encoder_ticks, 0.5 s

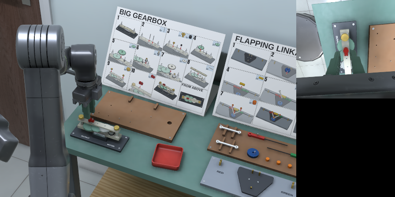R joints -25 30 92 0 58 115, 500 128 106, 1 0 -100, 100 -1 1, 22. Torso joints 380. Base. Camera -545 -489 1195, 71 28 -65, 38 -92 2
1768,2384,3092,2043,2711,3359,22,380,0,0,2048

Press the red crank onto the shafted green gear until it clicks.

1706,2211,3221,1922,2603,3491,66,380,0,0,2048
